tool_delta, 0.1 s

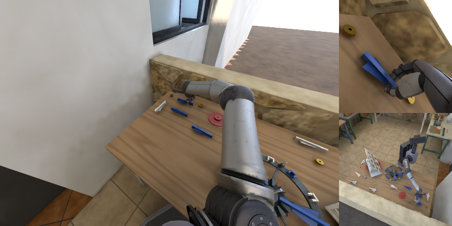R 135 510 605, 0 100 0, 51 0 86, 17, tips 13 25 105, 20 55 105, 5 54 105, -9 34 55. Base. Head -26 46. Camera 536, 0 72 70, 100 0 0

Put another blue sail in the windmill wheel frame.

R500500500500500500491t500505500i500495500m500495500r500500500 B500500500 E500500
